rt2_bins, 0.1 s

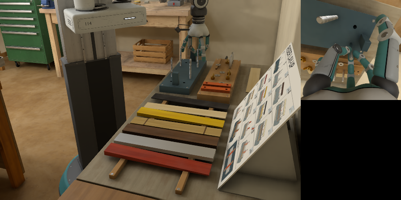R 205 462 52, 0 0 -100, -4 100 0, 5, tips 0 -9 145, 90 -29 144, 7 9 145, -7 9 145, -90 -29 144. Camera 1382 -328 491, -82 37 -44, 43 90 -5

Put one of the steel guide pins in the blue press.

0 128 128 124 128 128 128 255 128 128 128 128 128 128 128 128 128 128 128 128 128 128 128
